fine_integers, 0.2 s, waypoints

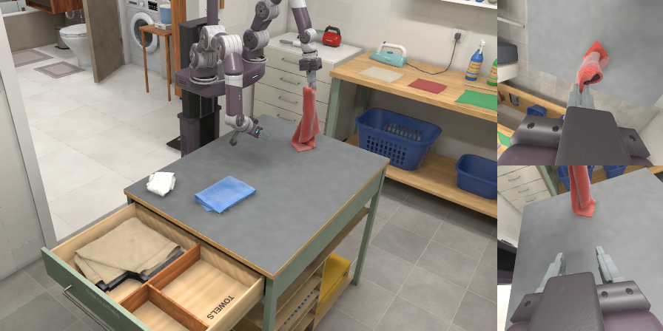R 370 -169 1010, 1 79 -62, 100 -5 -4, 59. L 412 175 1153, 24 -2 -97, -97 -7 -24, 5. Base. Camera 1362 -1584 1911, -51 69 -52, 79 61 4
36994,-16920,100984,-17308,-16132,-7998,5949,41227,17479,115299,-21768,20234,-2869,482,0,0,0

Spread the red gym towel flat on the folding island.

36985,-16890,100991,-17305,-16134,-7996,5949,41156,19768,113731,-21777,20301,-2319,0,2,3,0
